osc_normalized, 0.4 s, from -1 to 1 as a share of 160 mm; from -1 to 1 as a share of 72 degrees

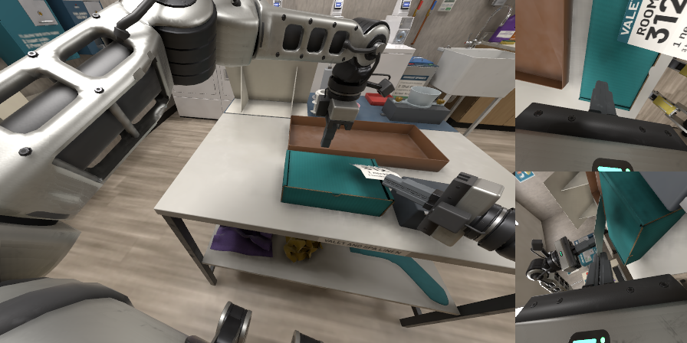R 435 -159 136, 60 78 -16, -23 -3 -97, 0. L 529 -22 144, 6 1 -100, -99 -15 -6, 0. Base. Camera 119 26 395, 68 23 -69, 32 -95 0

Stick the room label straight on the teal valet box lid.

[0.075, 0.295, -0.003, -0.001, 0.010, 0.014, 1.00, 0.065, -0.197, -0.003, 0.000, 0.000, 0.000, 0.98, 0.000, 0.000, 0.000]
